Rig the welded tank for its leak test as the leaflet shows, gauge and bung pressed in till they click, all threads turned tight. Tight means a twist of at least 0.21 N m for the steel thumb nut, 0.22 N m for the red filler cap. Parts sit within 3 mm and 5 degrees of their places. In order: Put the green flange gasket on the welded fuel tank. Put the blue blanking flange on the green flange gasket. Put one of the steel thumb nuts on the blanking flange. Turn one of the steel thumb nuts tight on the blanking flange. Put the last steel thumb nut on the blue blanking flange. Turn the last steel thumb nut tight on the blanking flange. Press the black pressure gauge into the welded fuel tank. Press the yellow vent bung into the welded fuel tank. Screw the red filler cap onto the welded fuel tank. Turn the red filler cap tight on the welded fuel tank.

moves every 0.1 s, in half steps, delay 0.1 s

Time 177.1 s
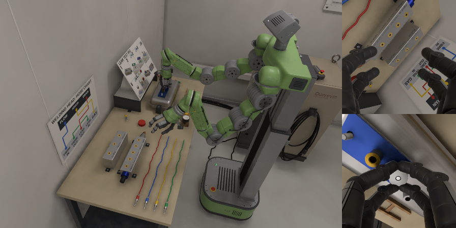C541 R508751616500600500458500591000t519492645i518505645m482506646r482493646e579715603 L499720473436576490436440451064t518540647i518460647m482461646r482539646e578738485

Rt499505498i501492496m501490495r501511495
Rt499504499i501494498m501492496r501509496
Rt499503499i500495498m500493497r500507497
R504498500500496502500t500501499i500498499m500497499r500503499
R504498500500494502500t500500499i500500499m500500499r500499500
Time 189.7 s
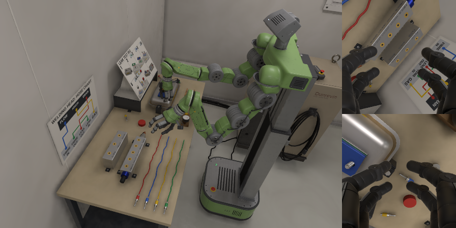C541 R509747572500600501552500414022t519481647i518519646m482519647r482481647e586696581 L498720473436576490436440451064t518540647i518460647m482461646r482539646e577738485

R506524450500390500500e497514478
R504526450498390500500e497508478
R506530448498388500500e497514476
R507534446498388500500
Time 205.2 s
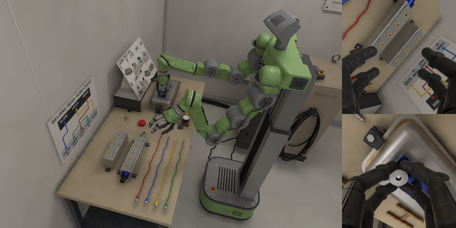C541 R503750594500600500460500591000t518492648i518508648m482509648r482491647e580695592 L499720473436576490436440451064t518540647i518460647m482461646r482539646e577738485

R502500500498618500500t500505498i500493497m500493497r500506498
R502502502500624500500t500509496i500487494m500488494r500512495
R502500502500626500500t500512494i500483492m500484492r500515493
R502500500500624500500m500484492r500516492
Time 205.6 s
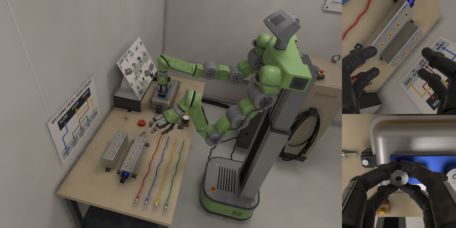C541 R503750595500600500533500595000t519493647i518506647m482507647r482492647e579698592 L499720473436576490436440451064t518540647i518460647m482461646r482539646e577738485

R502500500500622500500r500515493
R502498502502622500500
R502498502502624500500
R502498502500624500500
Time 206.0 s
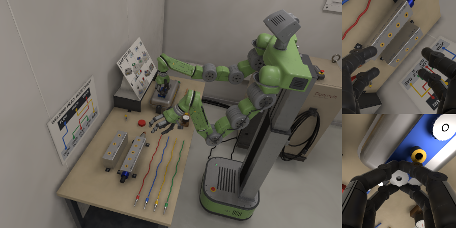C541 R503750594500600501597499524000t519494647i518506647m482507647r482494646e578703591 L499720473436576490436440451064t518540647i518460647m482461646r482539646e577738485

R502498502500624502500
R502498502500622502500
R502498502500624500500
R502498502500624500500
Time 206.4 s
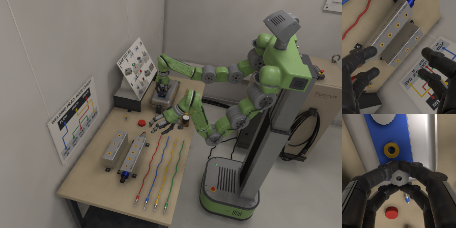C541 R503750594500600500586500449000t519494647i518506647m482507647r482494646e578706592 L499720473436576490436440451064t518540647i518460647m482461646r482539646e577738485

R502498502500622500500
R502498502500622500500
R502496502500624500500
R502496502500624500500
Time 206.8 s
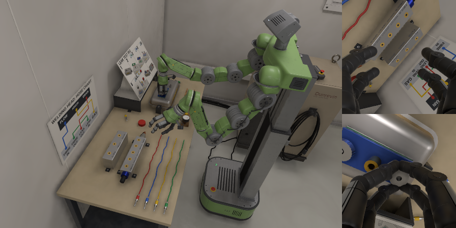C541 R503750594501600500516500401000t519495646i518505647m482507647r482494646e577708592 L499720473436576490436440451064t518540647i518460647m482461646r482539646e577738485

R502496502500624500500
R502496504500622500500
R502496502500622502500
R502496502500622502500
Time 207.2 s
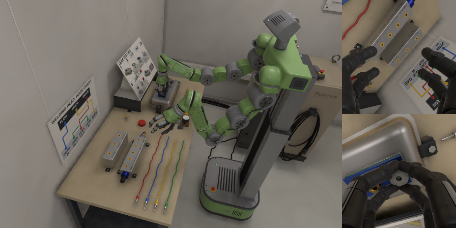C541 R502750594501600500434500425000t519495646i518505647m482507647r482494646e576710592 L499720473436576490436440451064t518540647i518460647m482461646r482539646e577738485

R502496502500624500500
R504496502500624500500
R504496502500624500500
R504496502500622500500
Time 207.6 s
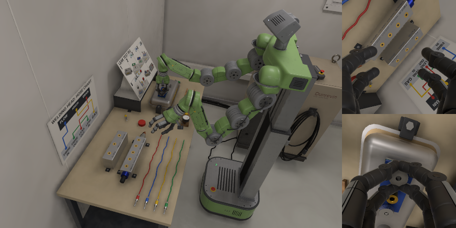C541 R502750594500600500400500504000t520495646i518505647m482506646r482494646e576711592 L498720473436576490436440451064t518540647i518460647m482461646r482539646e577738485

R504496502500622500500
R504496502500616502500
R504496502500574502500
R502496502500530500500
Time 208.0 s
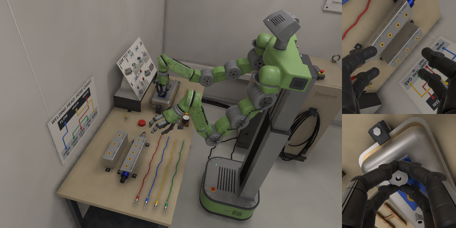C541 R502750595500600500435500576000t520495646i518505647m482506646r482494646e576712592 L498720473436576490436440451064t518540647i518460647m482461646r482539646e577738485

hold
hold
R504496500500496502500i500485493
R504496500500492502500t499505497i500491495m500492495r500509495
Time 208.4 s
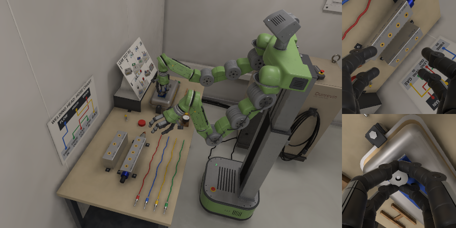C541 R502750595500600500440500580000t520495646i518505647m482505646r482494647e576712592 L499720473436576490436440451064t518540647i518460647m482461646r482539646e577738485

R502494500500490500500t499496499i500502498m500502498r500499498
R502492500500482500500t499491500i500509500m500509500r500492500
R504490500500446500500t499491500i500510500m500510501r500492500
R504490500500406500500t499492501i500510501m500509502r500493501
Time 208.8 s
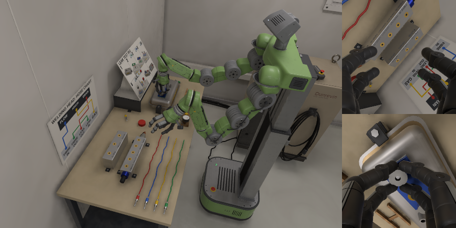C541 R502750595500600500431500573005t519489646i518509646m482510646r482488646e576712592 L498720473436576490436440451064t518540647i518460647m482461646r482539646e577738485

R504494500500384500500t499495500i500505500m500505501r500496500
R506498500500380500500t500498500i500501500m500501500r500499500
R506498502500380500500t500501500r500501500
R504500502500380500500
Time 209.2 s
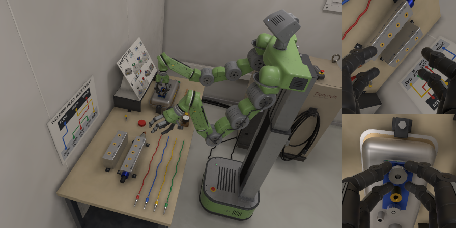C541 R502749594500600500400500500017t518483646i518516646m482516647r482484647e576711592 L498720473436576490436440451064t518540647i518460647m482461646r482539646e577738485

R504498502500380500500m500499500
R504498502500380500500
R504498502500380500500
R504498502500380500500
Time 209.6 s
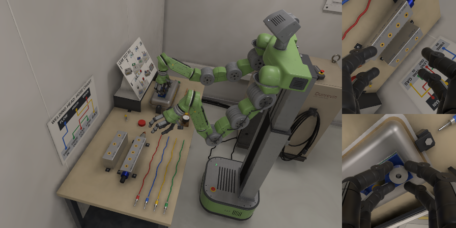C541 R502749595500600500444500417015t518485647i518515646m482515647r482485647e576709592 L499720473436576490436440451064t518540647i518460647m482461646r482539646e577738485

R504498502500380500500
R504498500500380500500
R504498500500380500500
R504498500500380500500
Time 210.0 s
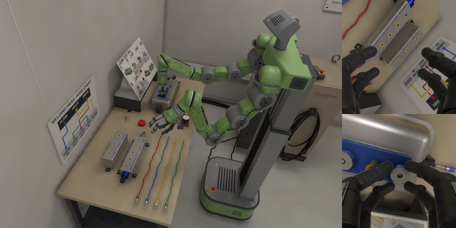C541 R502749595500600500516500401015t518485647i518516646m482515647r482485647e577707592 L498720473436576490436440451064t518540647i518460647m482461646r482539646e577738485

R504498502500380500500
R504498500500380500500
R504498502500380500500
R504496502500380502500
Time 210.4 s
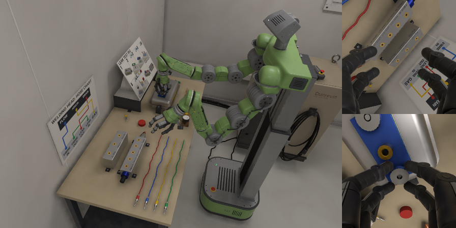C541 R502749595501600500585500448015t518485647i518516646m482515647r482485647e577705592 L498720473436576490436440451064t518540647i518460647m482461646r482539646e577738485

R504498502500380500500
R504500500500380500500
R502498500500380500500
R504498500500380500500
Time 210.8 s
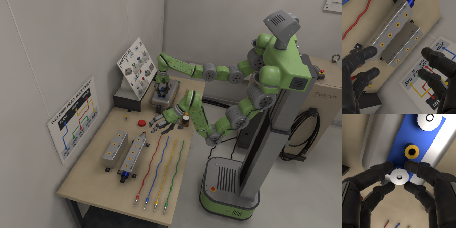C541 R502749595500600501595500531015t518485647i518516646m482515647r482485647e578701592 L499720473436576490436440451064t518540647i518460647m482461646r482539646e577738485

R504498502500380500500
R504500502498380500500
R504500502498380500500
R504500502500380502500
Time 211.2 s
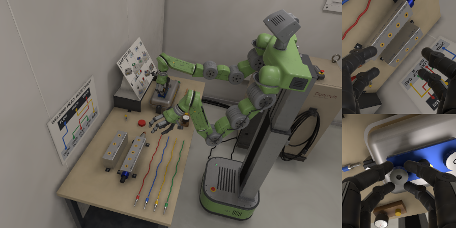C541 R502749595500600500528500596015t518485647i518515646m482515647r482485647e579696592 L498720473436576490436440451064t518540647i518460647m482461646r482539646e577738485

R504502502500380502500e500488500
R502502500500388500500
R502502500500428500500
R504502502500472500500
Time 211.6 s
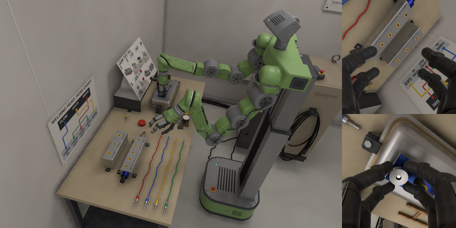C541 R502749594500600500459500591015t518485647i518515646m482513646r482485647e580694592 L499720473436576490436440451064t518540647i518460647m482461646r482539646e577738485

Rm500503501
Rm500504501
Rt500503500i500498500m500500501r500503500
R504500502498504500500t500505500i500496500m500497501r500505500
R504500502498516500500t500505500i500496500r500505500
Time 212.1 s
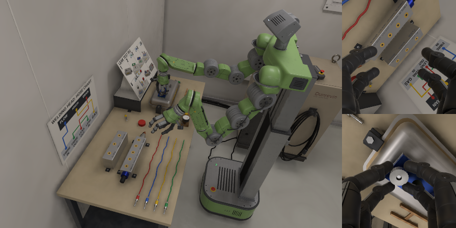C541 R502750594500600500454500589014t518485647i518515646m482512646r482486647e580694591 L499720473436576490436440451064t518540647i518460647m482461646r482539646e577738485

R504500502500554500500t500505500i500495500m500501500r500506500
R502500502500594500500t500505500i500495500r500500499
R502500502500616502500t500501499i500499500m500498499r500502499
R502500502500620502500t500504498i500496498m500491497r500505498
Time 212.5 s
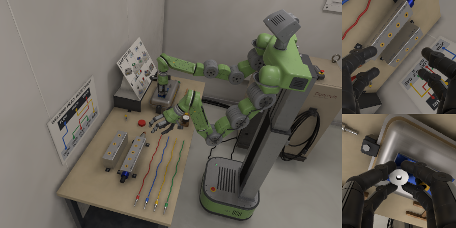C541 R502750594500600500489500599005t518490647i518510647m482512647r482490647e580696592 L499720473436576490436440451064t518540647i518460647m482461646r482539646e577738485

R504500502500622500500t500507497i500492496m500487496r500511496
R502498502500620500500t500509496i500489494m500485494r500513494
R502498502500620500500r500512495
R502498502500620500500t500508497i500490496
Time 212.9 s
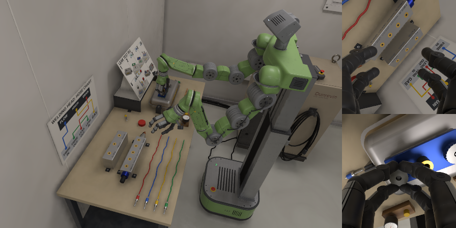C541 R503750594500600500568500573000t519493646i518507645m482507645r482493645e579700592 L499720473436576490436440451064t518540647i518460647m482461646r482539646e577738485

R502496502500620500500
R502496502500622500500
R502498502502622500500i500490496m500488495r500511495
R502498502500620500500
